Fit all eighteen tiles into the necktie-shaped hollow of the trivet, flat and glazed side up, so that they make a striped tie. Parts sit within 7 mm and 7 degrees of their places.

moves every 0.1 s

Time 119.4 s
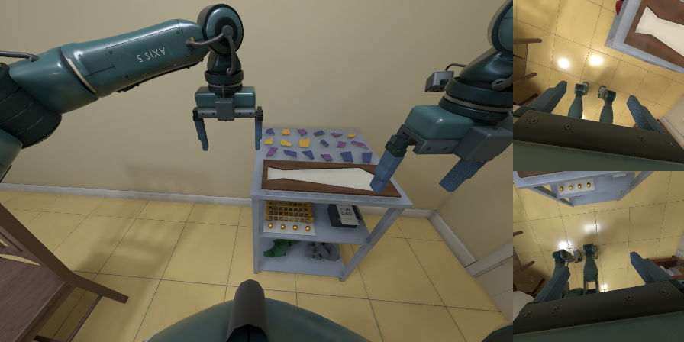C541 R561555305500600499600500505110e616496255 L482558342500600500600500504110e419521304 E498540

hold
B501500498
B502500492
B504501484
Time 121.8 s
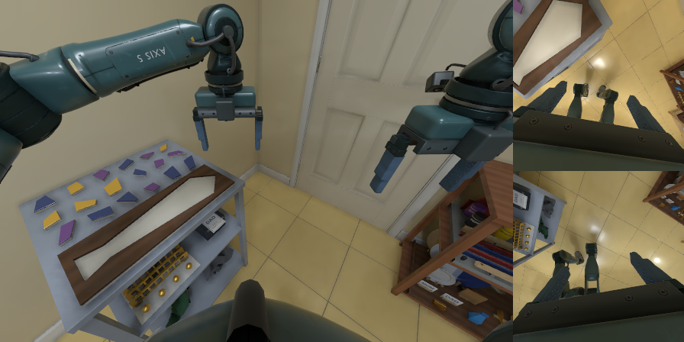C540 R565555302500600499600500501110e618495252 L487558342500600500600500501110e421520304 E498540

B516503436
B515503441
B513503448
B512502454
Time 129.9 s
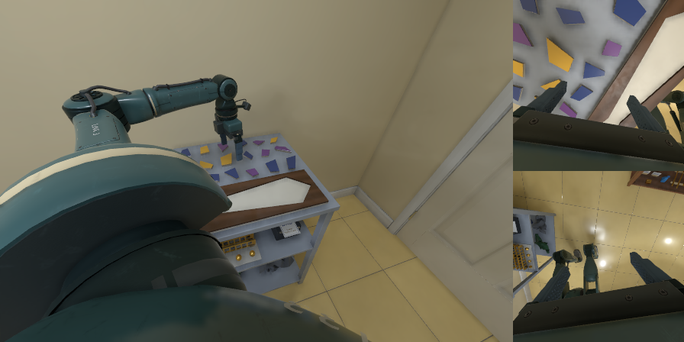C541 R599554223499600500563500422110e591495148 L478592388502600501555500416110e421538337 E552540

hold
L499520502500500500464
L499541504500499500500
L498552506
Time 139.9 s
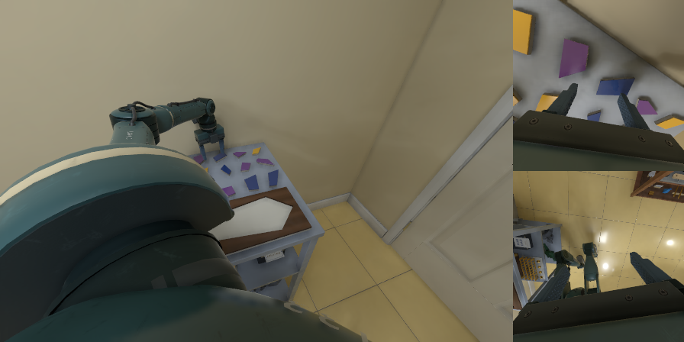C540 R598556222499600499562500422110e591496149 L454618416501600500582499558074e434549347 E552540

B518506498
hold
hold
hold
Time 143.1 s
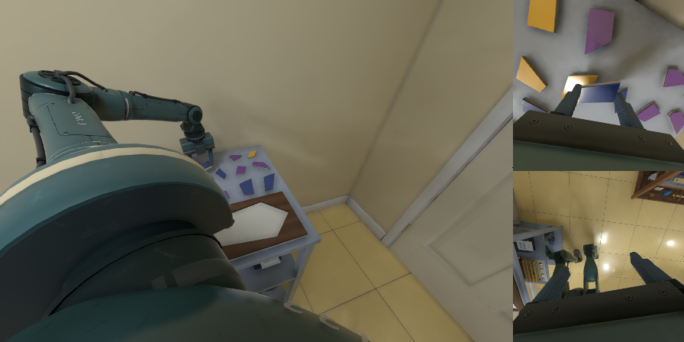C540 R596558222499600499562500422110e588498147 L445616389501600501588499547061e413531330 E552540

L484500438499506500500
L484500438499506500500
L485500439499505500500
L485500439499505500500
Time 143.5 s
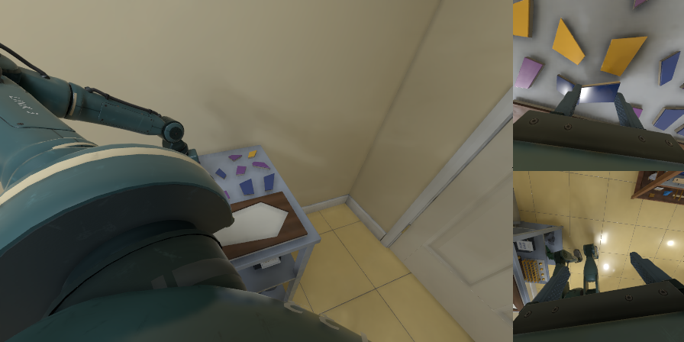C540 R596558222499600499562500422110e588498147 L439616365501600501592499540061e404516314 E552540

L485500440499506500500
L486501445499505500500
L488503453500504500500e497484470
L492504468500503500500
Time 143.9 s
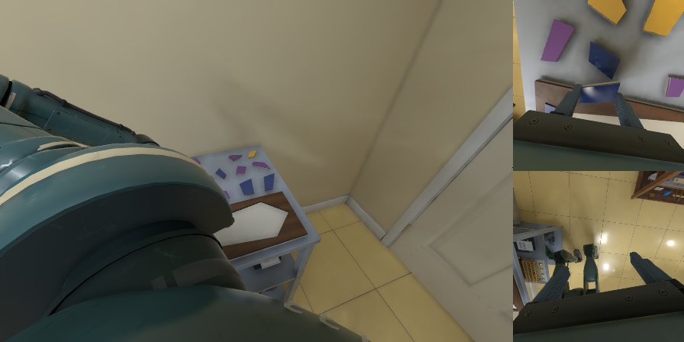C540 R596558222499600499562500422110e588498147 L433617340501600501594499533061e402506299 E552540

L496504481499502500500
L497502491499501500500
hold
L500500500
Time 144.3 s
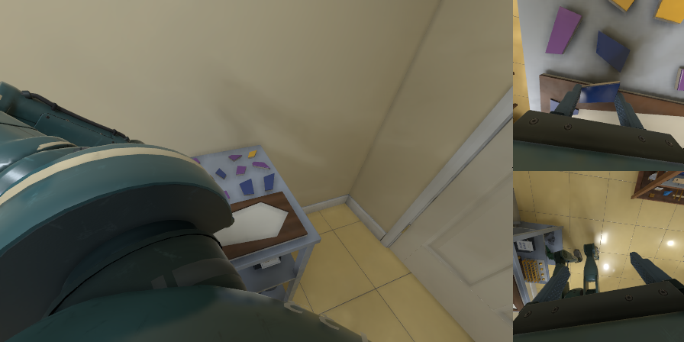C540 R596558222499600500562500422110e588498147 L432618335501600501595499532061e402505296 E552540

hold
B499499500
B494495500
B486488500
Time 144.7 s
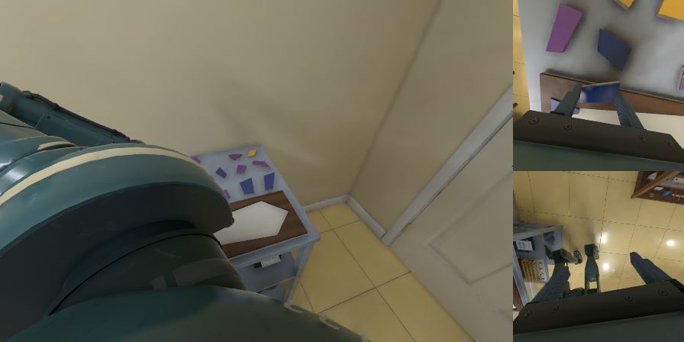C540 R597555222499600499562500422110e588496147 L432616334501600500595499532061e403503296 E552540

B478480500
B471474499
B468471499
B468472500
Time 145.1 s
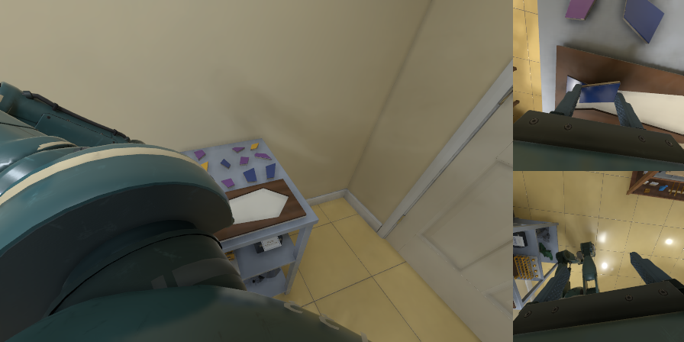C540 R599555221499600500563500422110e591495149 L433615334501600501595499532061e405502297 E552540

B472476500
B479481500
B488489500
hold
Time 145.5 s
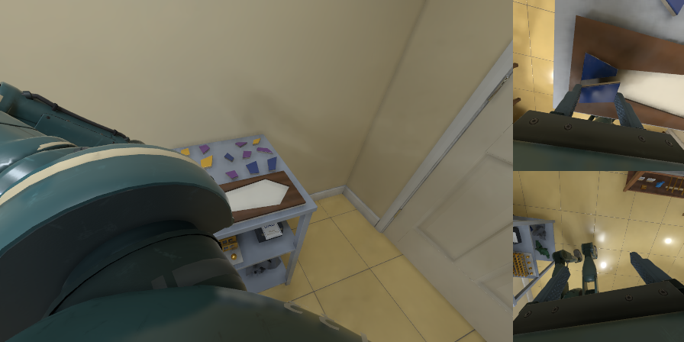C540 R597552223499600500562500422110e589492148 L433612336501600501595499532061e403499297 E552540

hold
hold
hold
hold
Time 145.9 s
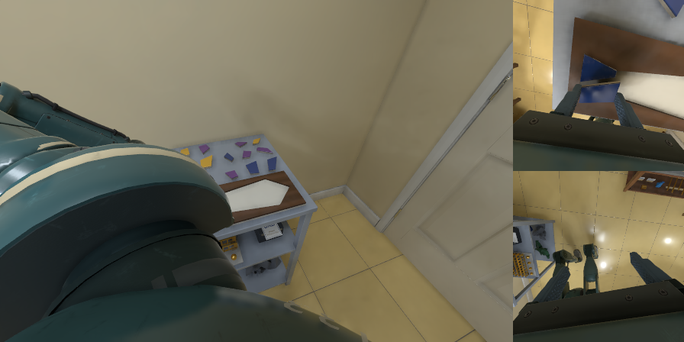C540 R599555223499600500561500420110e589496149 L436615340501600500596499530061e406503301 E552540

hold
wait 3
L499501500
L498503499
L497504499
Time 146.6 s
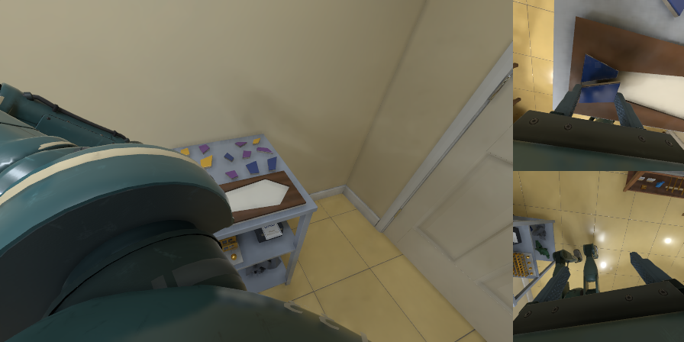C540 R599555223499600500561500420110e589496149 L436616339501600500595499530061e406503301 E552540

L498503499
L500502500
L500503500
L500505500
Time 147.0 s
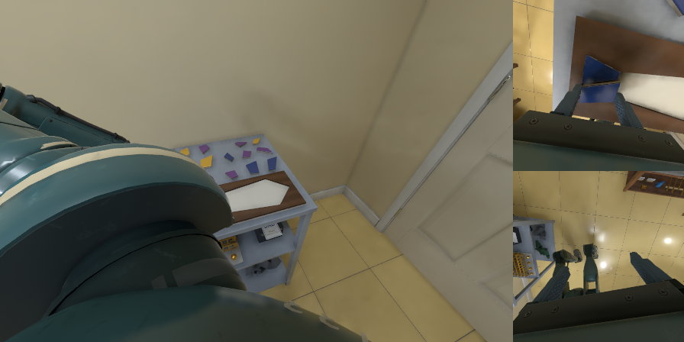C540 R599555223499600500561500420110e589496149 L435617339501600501596499530061e406503302 E552540

L500505500
L500504500
L499503499
L498502498
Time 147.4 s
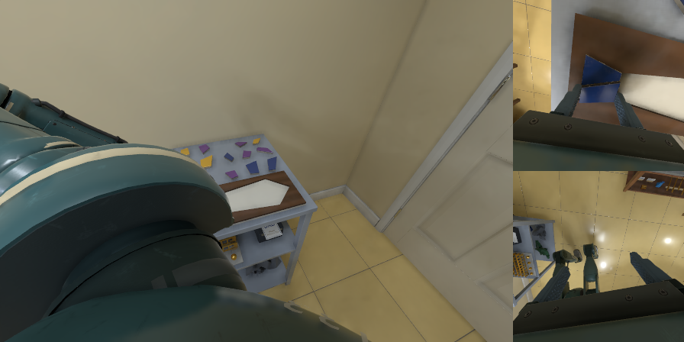C540 R599555223499600500561500420110e589496148 L435619339501600500596499530061e406504304 E552540

hold
hold
hold
L500500500500500500510
L500500500500500500508
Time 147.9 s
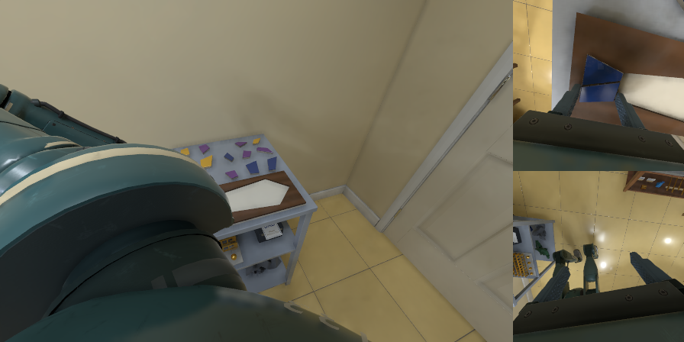C540 R599555223499600500561500420110e589496148 L435620339501600500596499530064e406504303 E552540

hold
hold
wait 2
L500495500
L500490501
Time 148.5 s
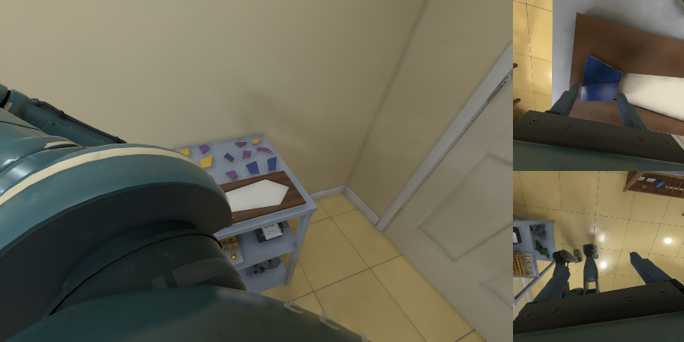C540 R599555223499600500561500420110e589496148 L435619339501600500596499530069e406504303 E552540

L499487506500501500500
L499488515500501500503
L497491529500502500500
L496495541500503500500
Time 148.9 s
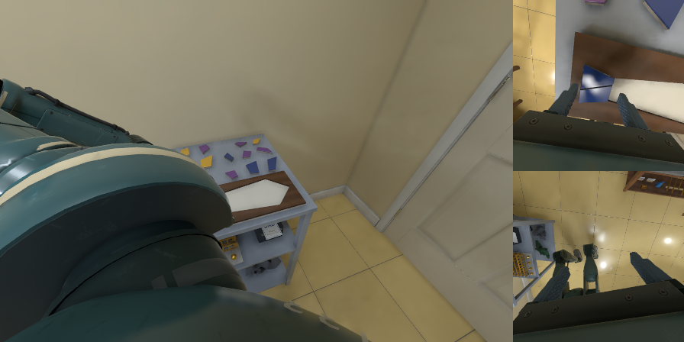C540 R599555223499600500561500420110e589496149 L434614346501600501596499528072e406503303 E552540

L494499551500503500500
L493501557500503500500e499526529
L493501560500504500500
L493500560500504500500
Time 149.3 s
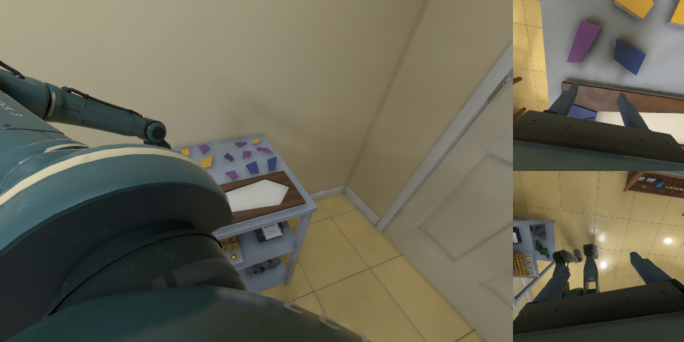C540 R599555223499600500561500420110e589496148 L432613367501600500597499524072e407514315 E552540

L493500560501504501500
L493501560501504501500
L494505554501504500500
L495510546501503500500
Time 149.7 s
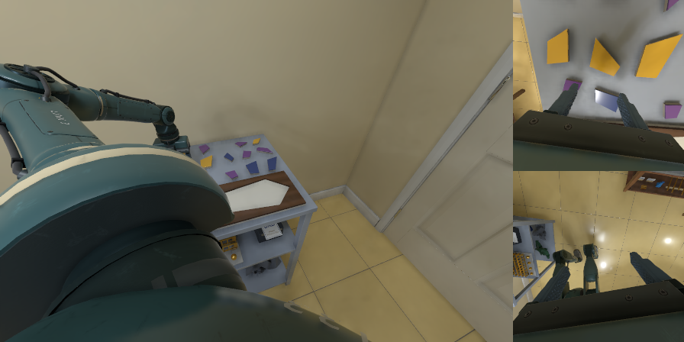C540 R599555223499600500561500420110e589496148 L430614393501600500598499517072e413526330 E552540

L495512532501502501500
L496512519
L498508509
L499503503
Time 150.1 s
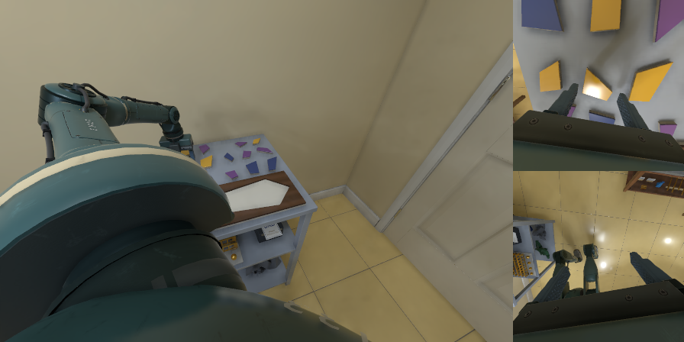C540 R599555223499600500561500420110e589496148 L429619406501600500599499515072e418534337 E552540

hold
hold
hold
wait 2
L500505500
